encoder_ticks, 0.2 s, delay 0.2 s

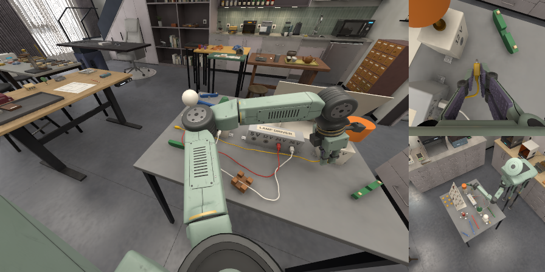R joints -37 98 75 107 80 75 -5, 708 -242 83, 17 -41 -90, -92 -38 0, 13. Torso joints 566. Base. Camera 232 35 482, 67 31 -67, 41 -91 0
1632,3168,2905,3267,2954,2904,1986,13,566,0,0,2048

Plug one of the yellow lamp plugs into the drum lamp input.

1750,3221,2886,3214,2943,2919,1912,0,567,0,0,2048
